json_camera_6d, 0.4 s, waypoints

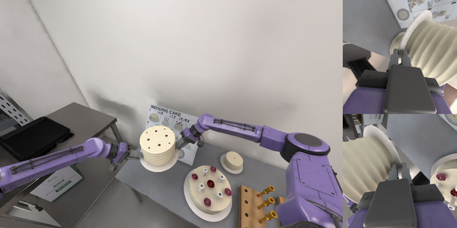R 36 185 648, -67 68 30, 69 42 59, 14. L -171 223 602, 73 38 57, 63 -70 -34, 12. Base. Camera 829, 0 -77 -63
{"right": {"position": [0.036, 0.185, 0.648], "rotation": [-0.275, -0.603, 0.749, 0.690, 0.419, 0.590], "gripper": 0.014}, "left": {"position": [-0.171, 0.223, 0.602], "rotation": [-0.269, -0.609, 0.747, 0.628, -0.698, -0.343], "gripper": 0.012}, "base": [0.000, 0.000, 0.000]}

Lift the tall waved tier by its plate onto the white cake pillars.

{"right": {"position": [0.033, 0.181, 0.642], "rotation": [-0.278, -0.609, 0.743, 0.678, 0.423, 0.601], "gripper": 0.012}, "left": {"position": [-0.168, 0.218, 0.598], "rotation": [-0.271, -0.611, 0.744, 0.618, -0.703, -0.352], "gripper": 0.010}, "base": [-0.002, 0.000, -0.048]}
